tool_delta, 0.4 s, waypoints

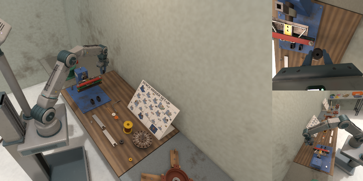R -209 970 1263, 0 100 1, 54 -1 84, 33. Base. Camera 2033, 6 68 73, 100 -9 0

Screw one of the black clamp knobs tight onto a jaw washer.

R519473517500500479467 B500500500
